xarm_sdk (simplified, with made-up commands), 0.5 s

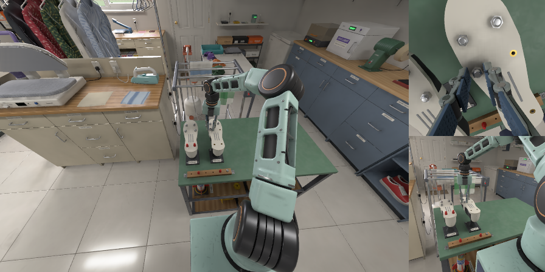R 616 30 176, 0 0 -100, -23 -97 0, 24. Base. Camera -2 128 782, 67 -6 -74, -9 -100 0
arm.set_servo_cartesian([616.1, 29.9, 175.9, 180.0, 0.3, -13.2])
arm.set_gripper_position(145)
base.move(0.0, 0.0, 0.0)

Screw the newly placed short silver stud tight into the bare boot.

arm.set_servo_cartesian([616.0, 29.7, 175.8, 180.0, 0.3, -3.2])
base.move(-0.1, -0.2, 0.0)
